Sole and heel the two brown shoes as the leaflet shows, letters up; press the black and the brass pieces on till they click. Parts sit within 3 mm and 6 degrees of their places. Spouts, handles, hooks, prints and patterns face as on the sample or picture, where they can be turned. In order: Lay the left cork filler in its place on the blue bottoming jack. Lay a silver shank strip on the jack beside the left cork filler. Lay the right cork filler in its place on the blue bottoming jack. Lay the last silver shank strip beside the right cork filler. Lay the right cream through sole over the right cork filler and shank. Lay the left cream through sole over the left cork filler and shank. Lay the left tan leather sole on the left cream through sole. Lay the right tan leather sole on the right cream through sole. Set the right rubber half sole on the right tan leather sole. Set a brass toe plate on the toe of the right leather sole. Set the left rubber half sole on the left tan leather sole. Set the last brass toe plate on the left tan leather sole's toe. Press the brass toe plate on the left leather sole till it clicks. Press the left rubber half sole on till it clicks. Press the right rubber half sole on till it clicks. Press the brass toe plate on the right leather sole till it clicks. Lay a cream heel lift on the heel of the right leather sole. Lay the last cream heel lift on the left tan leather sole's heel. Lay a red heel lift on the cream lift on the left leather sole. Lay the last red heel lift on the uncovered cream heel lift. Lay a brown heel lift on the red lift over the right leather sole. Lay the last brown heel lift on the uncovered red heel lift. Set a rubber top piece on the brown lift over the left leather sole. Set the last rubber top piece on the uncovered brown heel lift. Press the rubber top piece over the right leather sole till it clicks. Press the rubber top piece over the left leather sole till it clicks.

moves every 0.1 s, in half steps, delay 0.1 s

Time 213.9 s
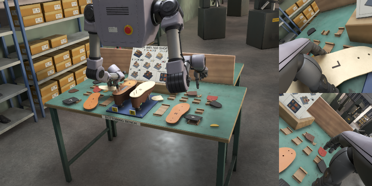C524 R578653630507599514528484595083t515498625i525596626m505596625r489540566l473538559e533609528 L437695730509599508545503411085t515502625i525400626m505404626r488458556l472460550e421625629

L504508500t501473500i499515502m500513499r500500501l500500501
L506522502t501466499i499518502m500516499
L510532504t502466499i499518502
L510536506t502466498
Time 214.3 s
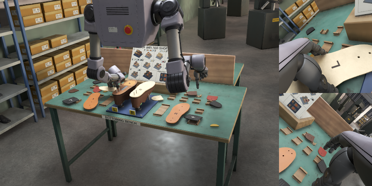C524 R578653630507599514528484595083t515498625i525596626m505596625r489540566l473538559e533609528 L438699731509599508545503411082t514500625i525402626m505406625r488457556l472460551e422625630

L510532506t503466498m500515499r500500499
L508528504t503470499i499516502m500513499
L506516502t501487501i500507501m500506500r500499500
L502506500t500501500i500500501m500500501r500500501
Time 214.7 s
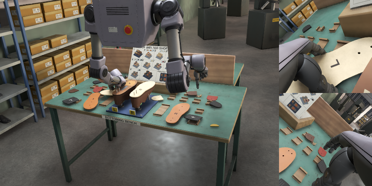C524 R578653630507599514528484595083t515498625i525596626m505596625r489540566l473538559e533609528 L440705732509599508545503411082t514500625i525401626m505406625r488457556l472460551e426625634

Lm500499500
Lt500500501i500500501
Lt500499501i500500501m500500499
Lt500499501i500499500m500499500
